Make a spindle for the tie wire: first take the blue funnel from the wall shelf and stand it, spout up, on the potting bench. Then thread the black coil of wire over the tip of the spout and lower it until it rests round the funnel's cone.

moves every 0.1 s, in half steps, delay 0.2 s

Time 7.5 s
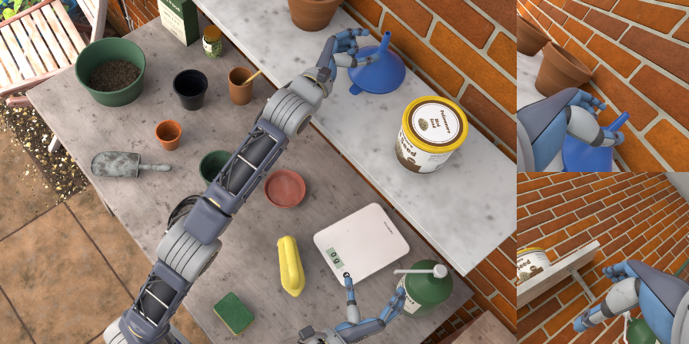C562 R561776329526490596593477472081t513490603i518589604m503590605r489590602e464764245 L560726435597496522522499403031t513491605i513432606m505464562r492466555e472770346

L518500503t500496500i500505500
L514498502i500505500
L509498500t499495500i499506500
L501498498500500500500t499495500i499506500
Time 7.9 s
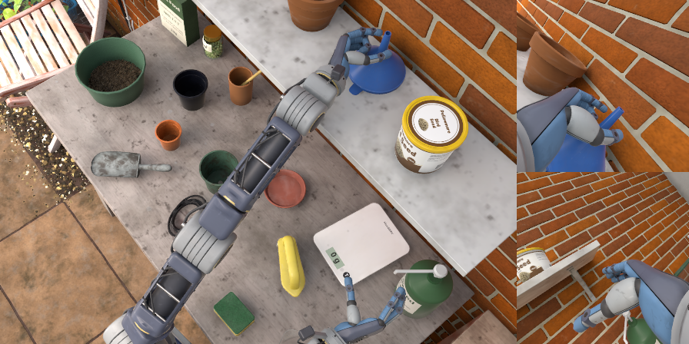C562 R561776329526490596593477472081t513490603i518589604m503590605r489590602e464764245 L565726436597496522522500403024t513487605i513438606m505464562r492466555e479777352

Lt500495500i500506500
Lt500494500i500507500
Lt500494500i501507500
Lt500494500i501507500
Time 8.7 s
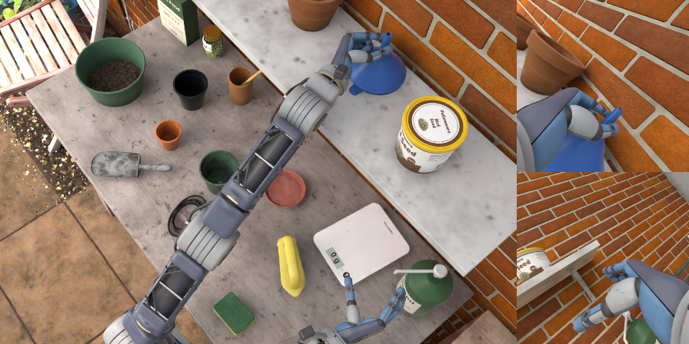C562 R561776329526490596593477472081t513490603i518589604m503590605r489590602e464764245 L566726437597496522522500403008t513477605i513450607m505464562r492466555e480779354

L497496497
L489484491t501488497i502511497m500500497
L475470483m500500497r500500498
L458470475500502500500i502511496r500500498
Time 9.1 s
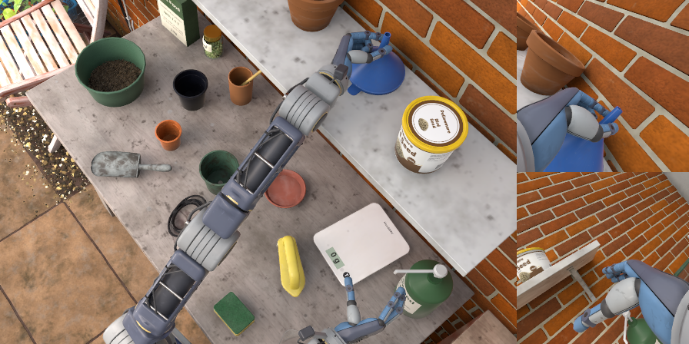C562 R561776329526490596593477472081t513490603i518589604m503590605r489590602e464764245 L566726436597497522522499403006t513476604i514452605m505463560r492466553e480779354

L447480471500506500500
L433486462500508500500m500500497r500500498
L419492456500510500500
L408492451500510500500
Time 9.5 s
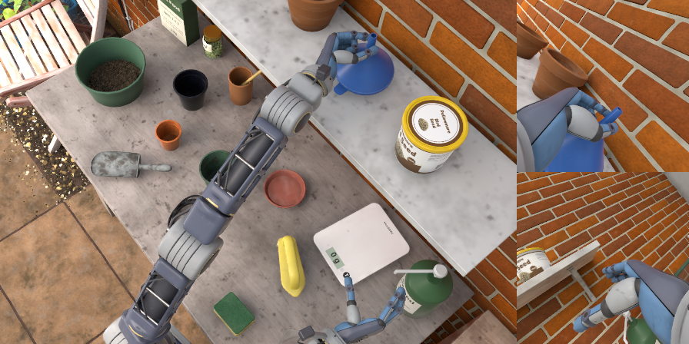C562 R561776329526490596593477472081t513490603i518589604m503590605r489590602e464764245 L556721431598496520520500402006t512476605i514452606m505463557r492466551e472771347

L404494450499510502500t502489497i501511496m500500498r500499498
L407496449499512502500
L407494447500512500500
L407494449500512500500m500499499r500499499
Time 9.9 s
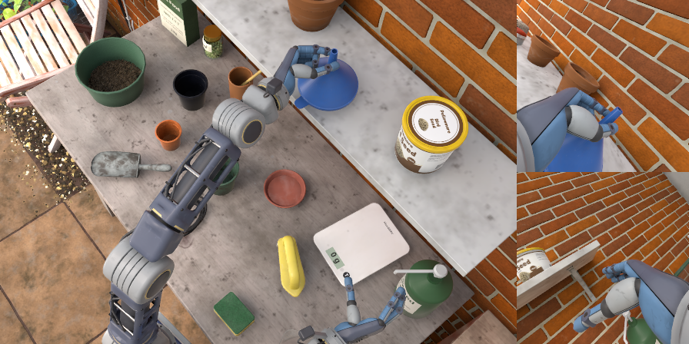C562 R561776329526490596593477472081t513490603i518589604m503590605r489590602e464764245 L536719420599496512512499401006t512476604i514452606m505463554r492465548e450760333

L404496450502512501500
L406506451502514501500
L410520452499516502500
L419538456499518502500e442506453
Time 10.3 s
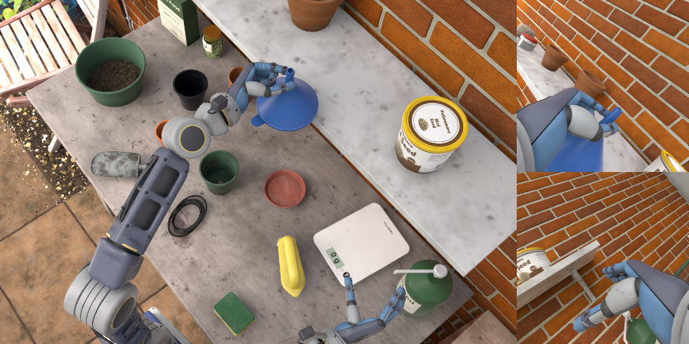C562 R561776329526490596593477472081t513490603i518589604m503590605r489590602e464764245 L516719409600496503503500400006t513476605i514452606m505462553r492464547e436758318

L433562464500518500500e442508462
L449582476500520500500
L467594486500518500500
L483600493502518501500
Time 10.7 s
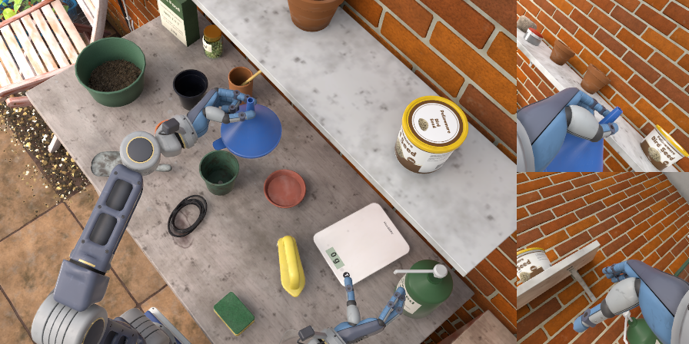C562 R561776329526490596593477472081t513490603i518589604m503590605r489590602e464764245 L500730400599496489489500401006t513476605i514452606m505462553r492464547e423759307

L494602498502516501500
L499604502499516502500
L501604503499516502500
L501604503502516501500
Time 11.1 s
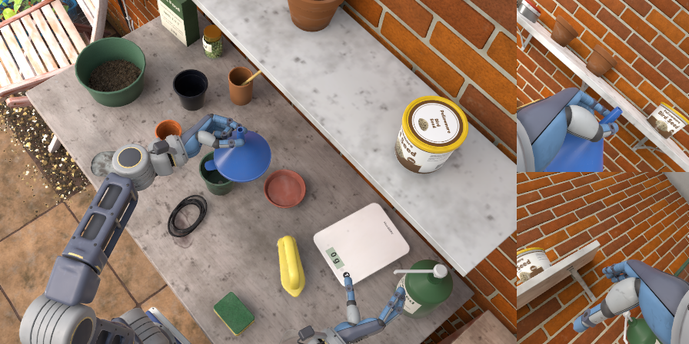C562 R561776329526490596593477472081t513490603i518589604m503590605r489590602e464764245 L497753398597496476476500403006t513476605i514452606m505462553r492464547e418760307

L502604501502516501500
L502604501500516500500
L499604502500516500500t503489497
L499604502499516502500
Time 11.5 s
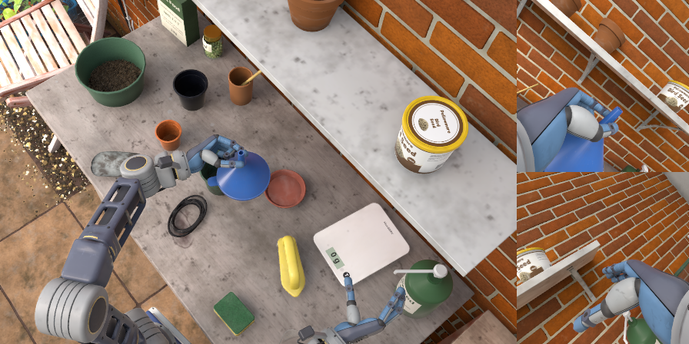C562 R561776329526490596593477472081t513490603i518589604m503590605r489590602e464764245 L497777398594496465465500406006t513476605i514452606m505462553r492464547e423758314

L502604501499516502500
L502604501500516500500
L501604503502516501500
L499602502502516501500
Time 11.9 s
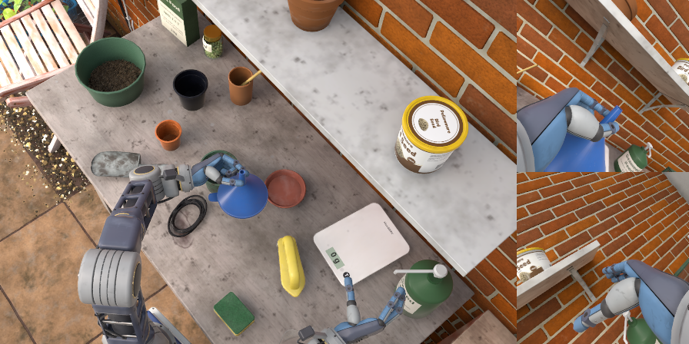C562 R561776329526490596593477472081t513490603i518589604m503590605r489590602e464764245 L497800399589496454454499411006t514476605i514452606m505462553r492464547e439758328

L500602500500516500500
L502602501500516500500
L502596501500516500500e527554594
L500586500500514500500e495546583
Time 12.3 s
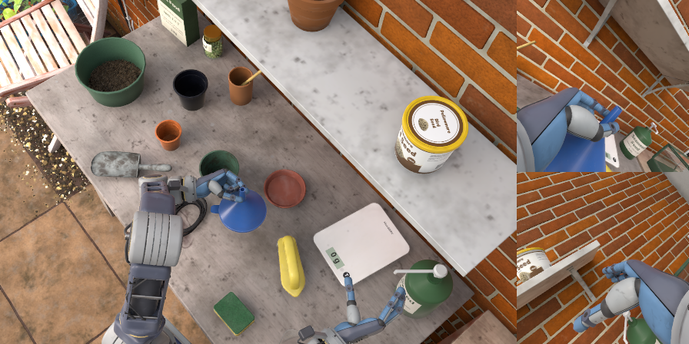C562 R561776329526490596593477472081t513490603i518589604m503590605r489590602e464764245 L497824399582497444443500418006t514476605i514452606m505462553r492464547e456766350

L500570500500512500500e484540567
L500556500500510500500e484532552
L498542499500506500500e483524539
L499526497t500489497e485514524
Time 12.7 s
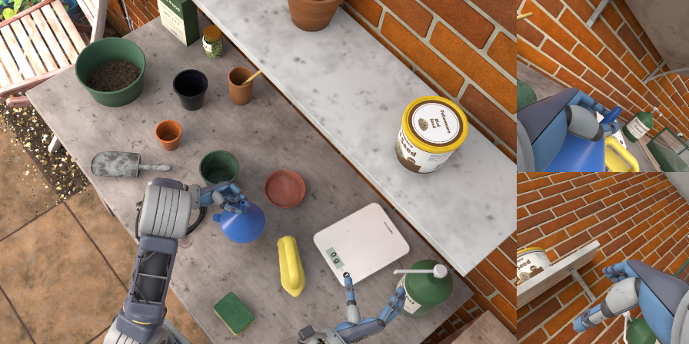C562 R561776329526490596593477472081t513490603i518589604m503590605r489590602e464764245 L498842399576496435435500424006t514476605i514452606m505462553r492464547e458777368

L499510497
hold
hold
hold
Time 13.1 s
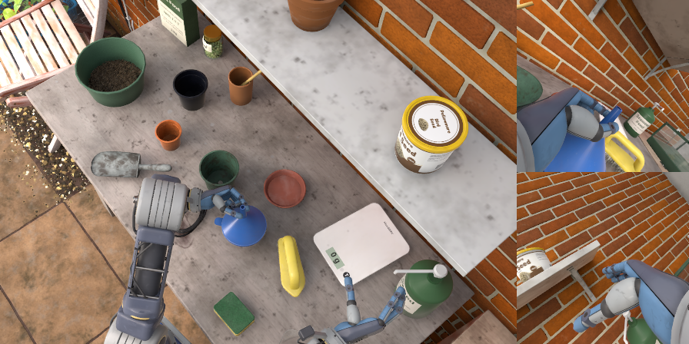C562 R561776329526490596593477472081t513490603i518589604m503590605r489590602e464764245 L497847399575496434434500425006t514476605i514452606m505462553r492464547e455780374

hold
L501498498
hold
hold
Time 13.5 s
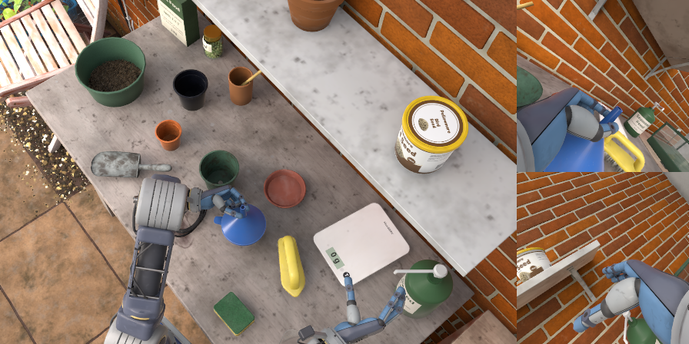C562 R561776329526490596593477472081t513490603i518589604m503590605r489590602e464764245 L497847399575496434434500425006t513476605i514452606m505462553r492464547e455780374

hold
L498514499500502500500
L498530499e494520524
L499534497e484520528
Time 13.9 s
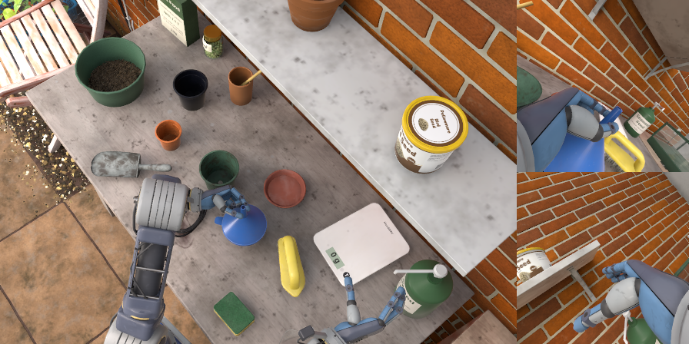C562 R561776329526490596593477472081t513490603i518589604m503590605r489590602e464764245 L498847399575496434434500425006t513476605i514452606m505462553r492464547e455780374

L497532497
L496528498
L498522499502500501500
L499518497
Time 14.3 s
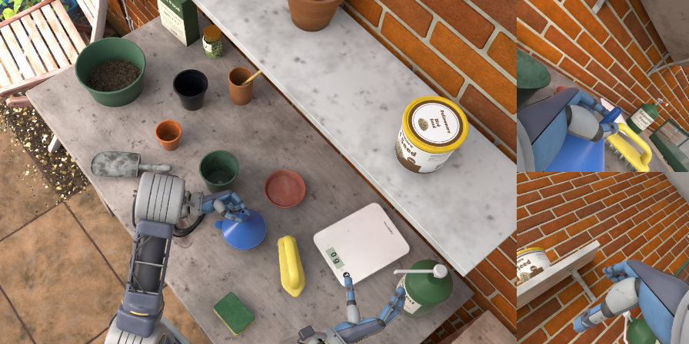C562 R561776329526490596593477472081t513490603i518589604m503590605r489590602e464764245 L498855399575496433433500425006t513476605i514452606m505462553r492464547e454785380

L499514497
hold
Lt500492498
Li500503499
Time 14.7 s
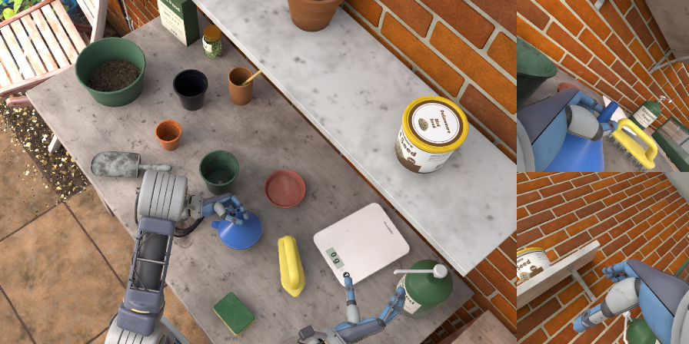C562 R561776329526490596593477472081t513490603i518589604m503590605r489590602e464764245 L498859399575497433433500425000t514471603i515458603m505462553r492464547e454788383

hold
Lt500494498
Li501504499
hold
Lt500496499i500502499
Lt500499500i500500499
L498496499t500502500i500498500
Lt500504500i499496500
Lt500508500i499489501m500500501r500501501
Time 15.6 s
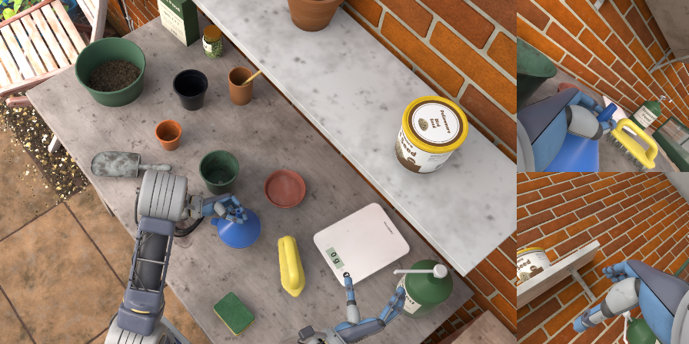C562 R561776329526490596593477472081t513490603i518589604m503590605r489590602e464764245 L498859399575497434433500425000t513470603i514459603m505462553r492464547e454788383

Lt499521501i498475502m500500502r500501504
Lt499524501i498471502m500501506r500502505
Lt499518501i499478501m500501503r500502505
L499484497t500509500m500501506r500501505
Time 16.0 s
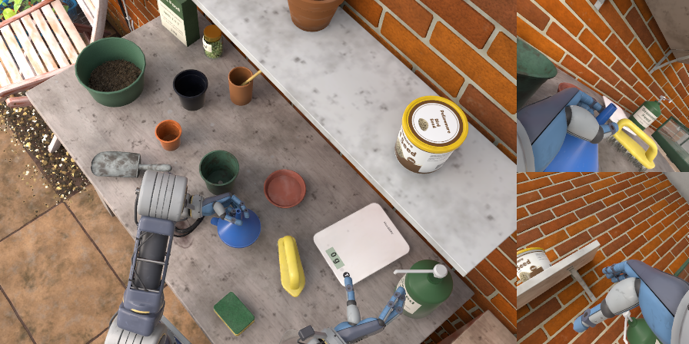C562 R561776329526490596593477472081t513490603i518589604m503590605r489590602e464764245 L497859399575497434433500425012t513479604i513447605m505462554r492465548e454788383

L499464497i500496500m500500505
L490444498503500503500i500498500
L475432498508498508500
L452446499511496516500
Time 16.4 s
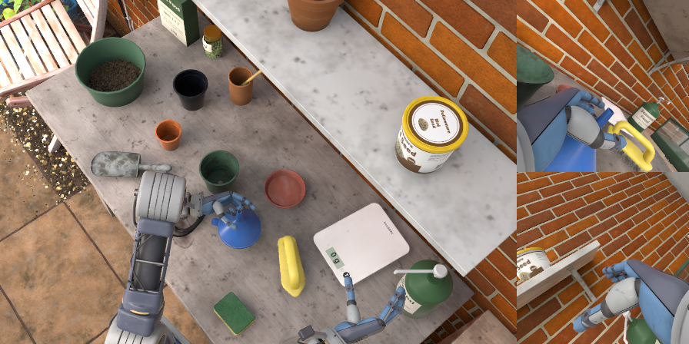C562 R561776329526490596593477472081t513490603i518589604m503590605r489590602e464764245 L497855399575497434433500425040t512497605i512425606m505464560r492467555e454786380

L433472499516494522500
L422490499519492526500
L421500501520492528500
L424508500520492528500
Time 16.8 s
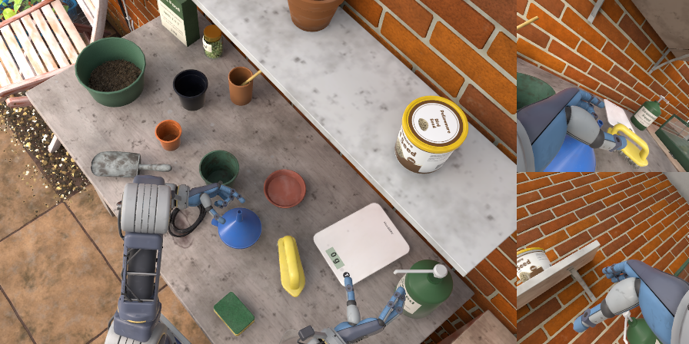C562 R561776329526490596593477472081t513490603i518589604m503590605r489590602e464764245 L488845399576511436436499423041t513498605i512424606m505463562r492467555e448774368

L426512499519494528500
L431516498519494528500
L435520500520492528500
L438526497520492528500
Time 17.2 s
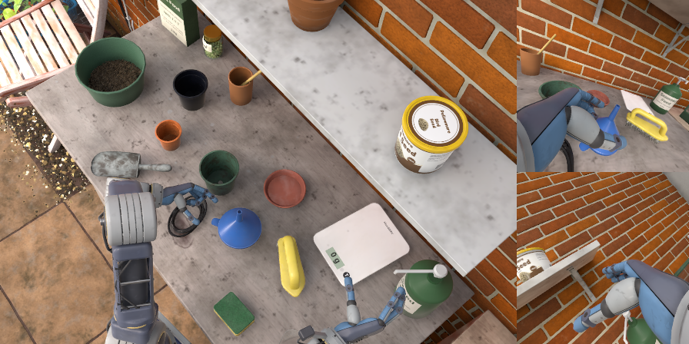C562 R561776329526490596593477472081t513490603i518589604m503590605r489590602e464764245 L471848400575537444441497419041t513498605i512424606m505463562r492467555e442769361

R499498497 L442532497520494528500
L449536497519494526500
L455538498518494525500
L463536499515494522500
